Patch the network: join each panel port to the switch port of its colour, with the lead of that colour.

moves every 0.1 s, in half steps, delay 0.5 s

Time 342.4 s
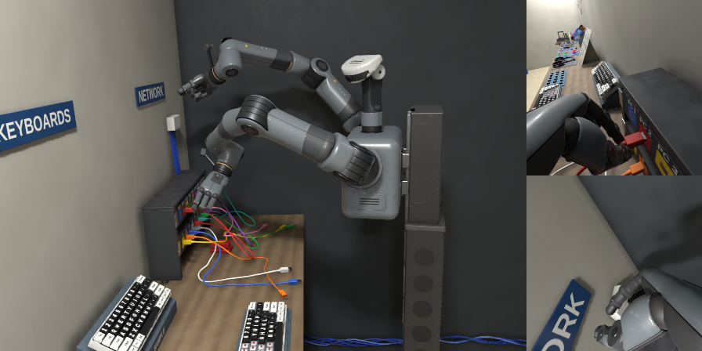C514 R434524670410542492504527596010t526528624i525564625m506544575r487540567e552513690 L446614615452588504509500600000t525465624i524444624m506457575r487460567e498534567

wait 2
L494500501
L487500502
L484500501
L480500500
L475502502
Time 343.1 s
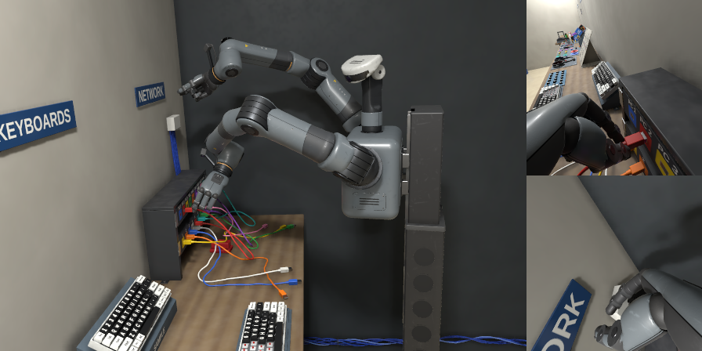C514 R434524670410542492504527596010t526528624i525564625m506544575r487540567e552513690 L446614615452588504509500600000t524464625i524446624m506457575r487460567e498534567

L475502504
L473500503t503495498i500506497
L469502505t505492497i499508496
R489506504 L462502505t507489496i499510495
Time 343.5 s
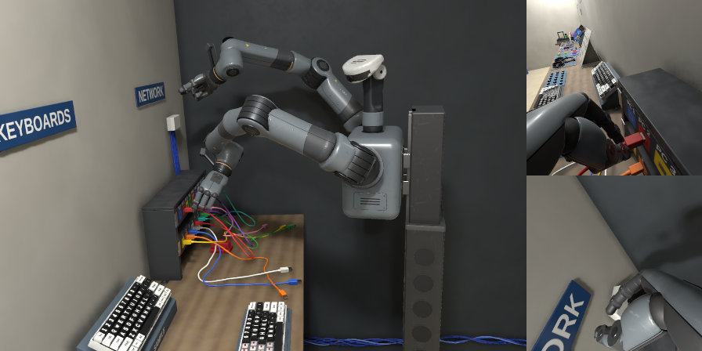C514 R435524670410542492504527596010t526528624i525564625m506544575r487540567e552513690 L445613616452588504509500600000t524464625i524446624m506457575r487460567e498534567

L460502505t510485495i499514493
L460502505t512482493i499516492
L462502505t513479492
L481502505
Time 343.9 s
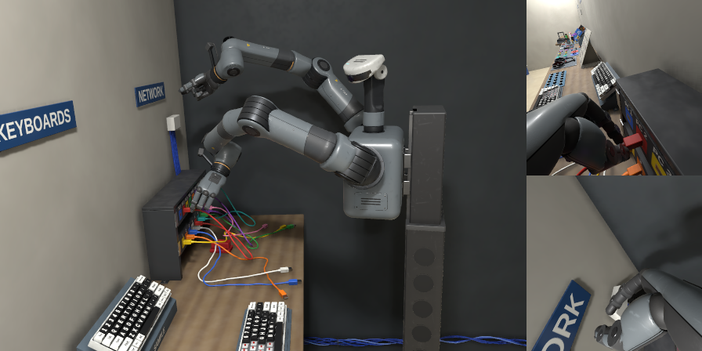C514 R435524670409542492504527596010t526528624i525564625m506544575r487540567e552513690 L444613615453588504509500600000t522465624i524446623m506457575r487460567e498535568

L498500502
L498500502502500502500
L496500501t500496499i499507498
R500498498 L496498499t500494499i499511497
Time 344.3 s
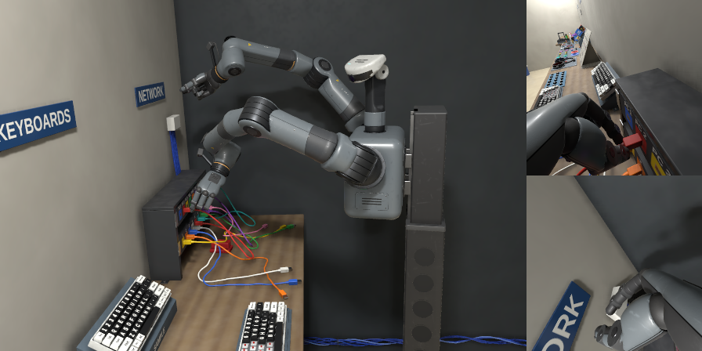C514 R436523670409541492504527596010t526528624i525564625m506544575r487540567e552513690 L444613615454589504508500600000t523465624i524446623m506457575r487460567e497536568

L494500499t500491498
Lt502487496i499514495
Lt501488496i499512495
Lt504507498i501492501
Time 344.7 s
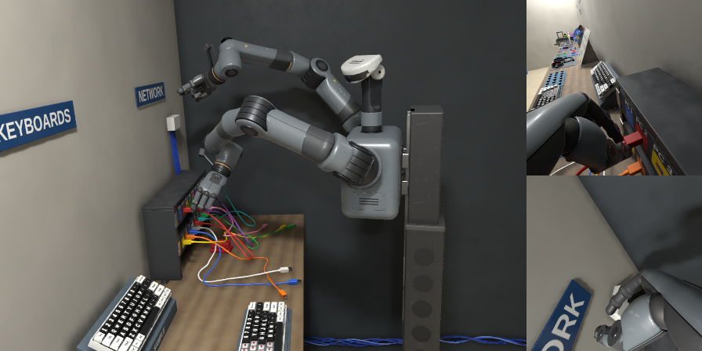C514 R434524671410542492504527596010t526528624i525564625m506544575r487540567e552513690 L445614616453588505509500600000t525463624i524445623m506457575r487460567e498534567

Lt505514497
Lt507516497i501492500
Lt502515499i501492500
Lt498501502
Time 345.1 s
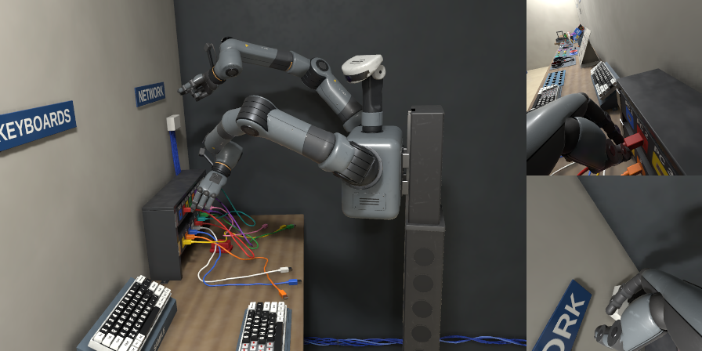C514 R434524670410542492504527596010t526528624i525564625m506544575r487540567e552513690 L444613616452588505509500600000t524465625i524446624m506457575r487460567e498534567

Lt496493502i500498500
Lt497490501i500501500
hold
hold
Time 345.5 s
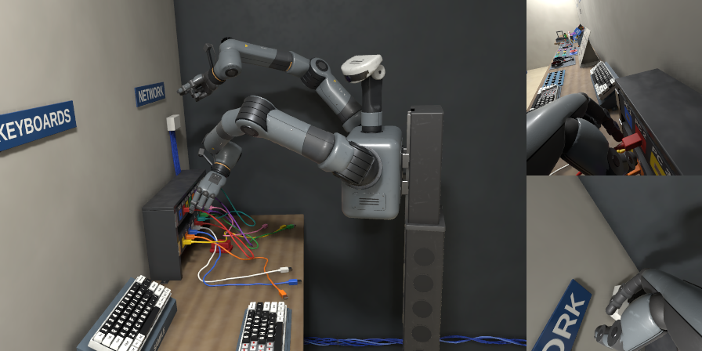C514 R434524670410542492504527596010t526528624i525564625m506544575r487540567e552513690 L444614616452588505509499600015t529479622i525439624m506457575r487460567e498535567

hold
Lt500499500
hold
hold
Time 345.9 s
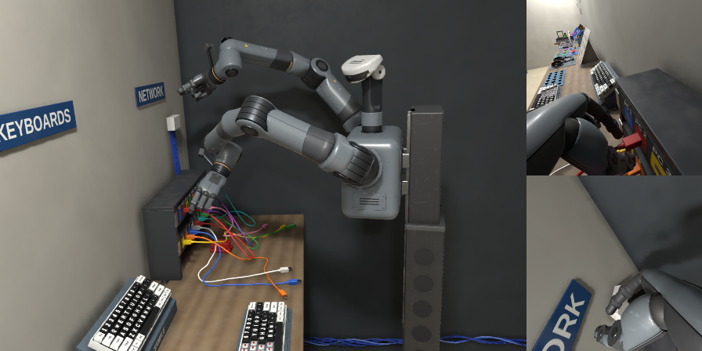C514 R434524670410542492504527596010t526528624i525564625m506544575r487540567e552513690 L444613616452588505509499600012t526474624i525435624m506457575r487460567e498535567

L512490500
L531476497500502500500
L561458499500514500500
L591442500500530500500
L603442502500544502500e545446441
L601454504500552500500e546454437
L580470506498550500500
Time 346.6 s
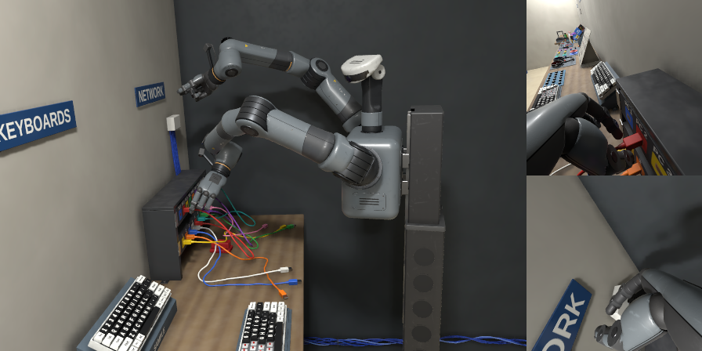C514 R434524670410542492504527596010t526528624i525564625m506544575r487540567e552513690 L445613616452588505509499600009t526472624i525436624m506457575r487460567e498534566

L548486507498538500500
L523498506500524498500
L507500505500510498500
hold
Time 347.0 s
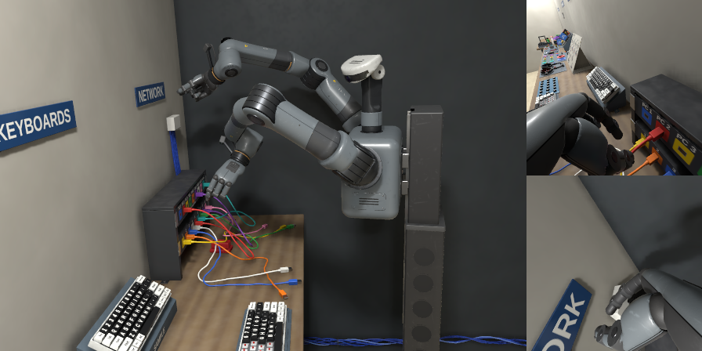C514 R434524670410542492504527596010t526528624i525564625m506544575r487540567e552513690 L462602616453587514529499596009t526472624i525436624m506457575r487460567e505525557

R502500502
R502500500
B501500494
B505500480
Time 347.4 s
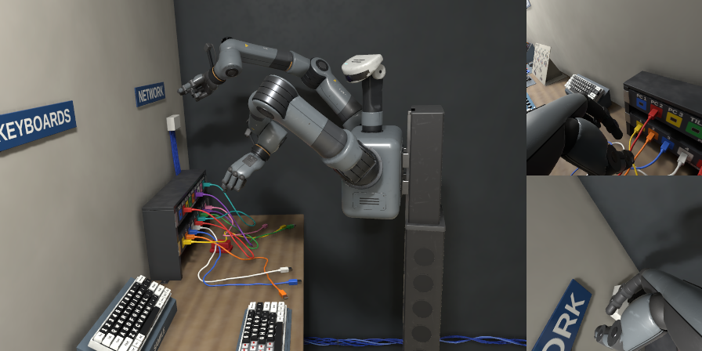C514 R434524670410542492504527596010t526528624i525564625m506544575r487540567e552513690 L474598618459587527555500583009t526472624i525436624m506457575r487460567e511521547

R500500502 B509500461
L497502506 B513499445
R500502512 L498502510 B515499437
B516499438
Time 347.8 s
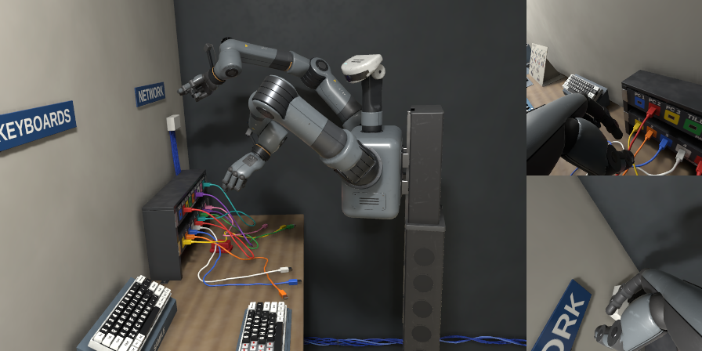C514 R434524671410542492504527596010t526528624i525564625m506544575r487540567e552513690 L474598618460588527556500583009t526472624i525436624m506457575r487460567e511521547

R502500502 B514499447
R501498494 B510500461
B505500480
L501498494
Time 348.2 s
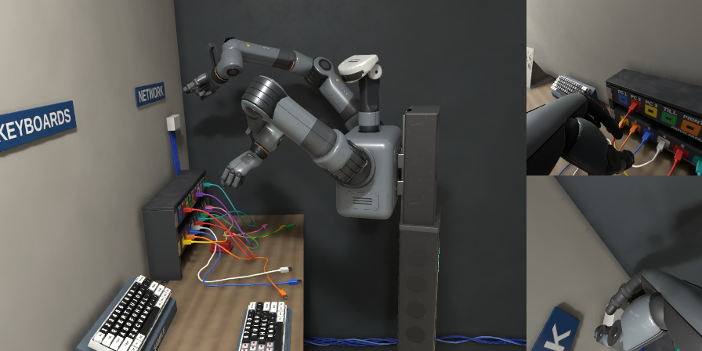C514 R436524682409542499511527596010t526528624i525564625m506544575r487540567e557513695 L473598627462587530562499579009t526472624i525436624m506457575r487460567e502521557

R499496492 L501498492
hold
L498500500
hold
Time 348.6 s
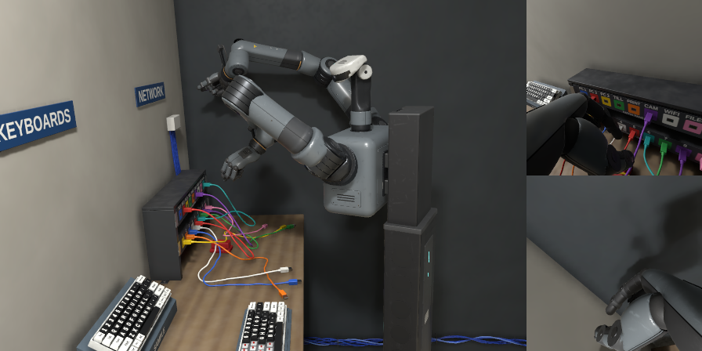C514 R446525716411542515529527592010t526528624i525564625m506544575r487540567e566513703 L472599655469588536575500566009t526472624i525436624m506457575r487460567e489521577

hold
hold
hold
L501506514500510500500
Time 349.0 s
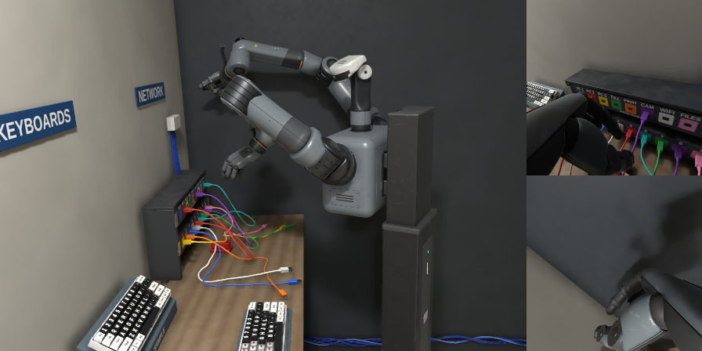C514 R447524716411542516529527592010t526528624i525564625m506544575r487540567e566513703 L472598654469588537576499565009t526472624i525436624m506457575r487460567e488521577

L502516537500522500500
L505530562500538498500
L510540579502552498500
L515548584502558498500
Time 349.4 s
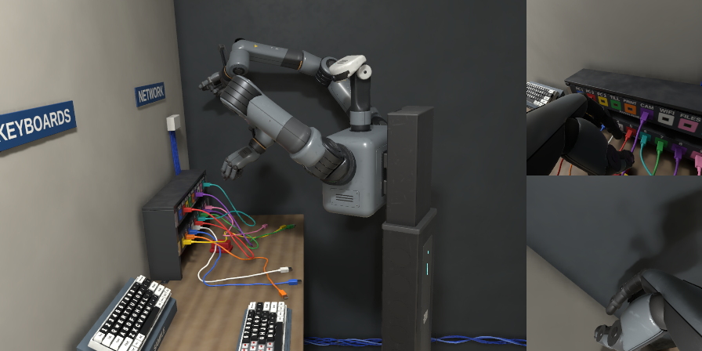C514 R447524716411542516529527592010t526528624i525564625m506544575r487540567e566513703 L472598655469588537576500566009t526472624i525436624m506457575r487460567e488521577

L520554583500558498500
L524562582500558498500e483528540
L531572579503558496500e482532542
L534584573503558496500
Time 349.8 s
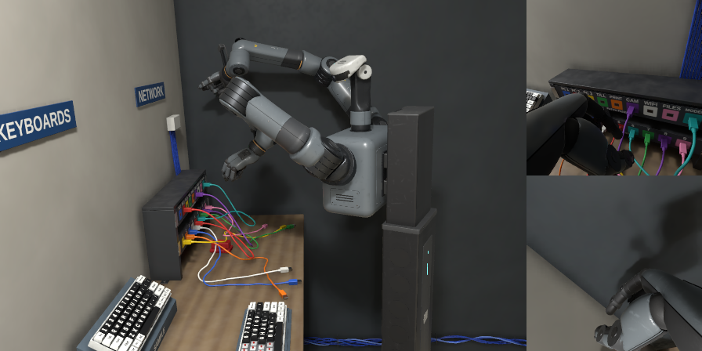C514 R447524716411542516529527592010t526528624i525564625m506544575r487540567e566513703 L472602662475588541585499553009t526472624i525436624m506457575r487460567e487522580

L535592565500558498500
L535606553500554498500
L531612540500544498500
L522596522500528498500
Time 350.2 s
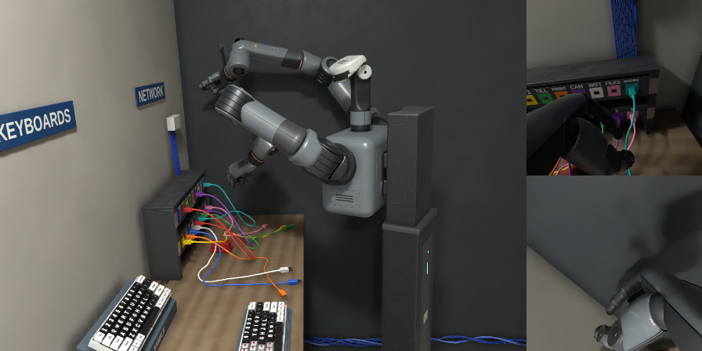C514 R447524716411542516529527592010t526528624i525564625m506544575r487540567e566513703 L477614681496588548599497513009t526472624i525436624m506457575r487460567e483528588

L512570510502516498500e491544525
R500498498 L506538501
hold
R502500498 L502500500
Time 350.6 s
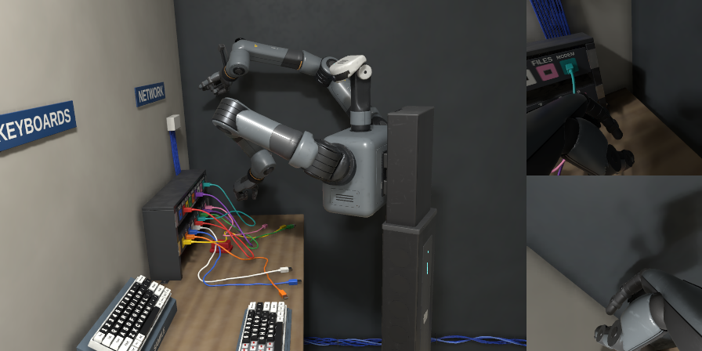C514 R447524716411542516529527592010t526528624i525564625m506544575r487540567e566513703 L485633695517588545596495472009t526472624i525436624m506457575r487460567e478539598

R502500500
L502502498
L516508491
L532514481500502500500
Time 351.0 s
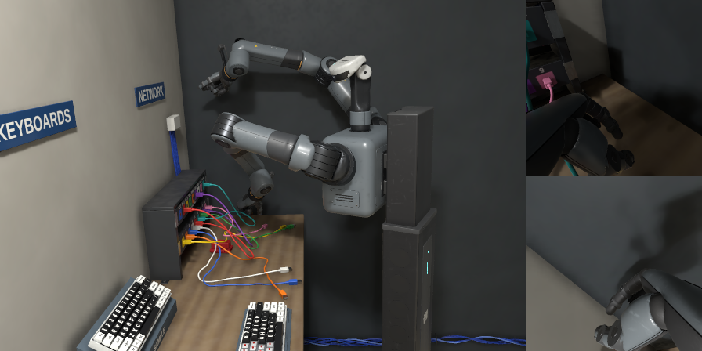C514 R447524716411542516529527592010t526528624i525564625m506544575r487540567e566513703 L489649698525587542591494458009t526472624i525436624m506457575r487460567e476549604

L539520476
L536526478500502500500
L525534486
L511534496
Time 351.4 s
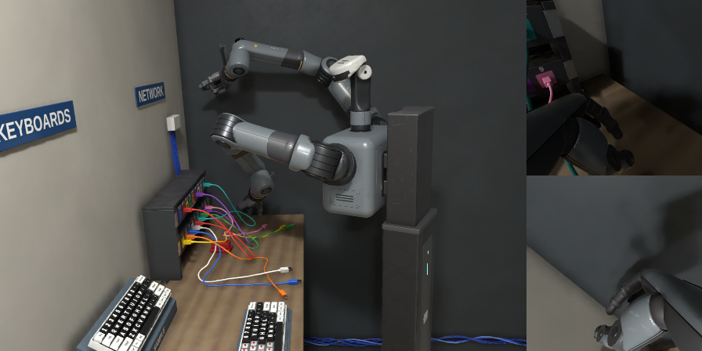C514 R447524716411542516529527592010t526528624i525564625m506544575r487540567e566513703 L489649698525587543591495459009t526472624i525436624m506457575r487460567e476549605

L502530498
L500520500
L500510498
hold
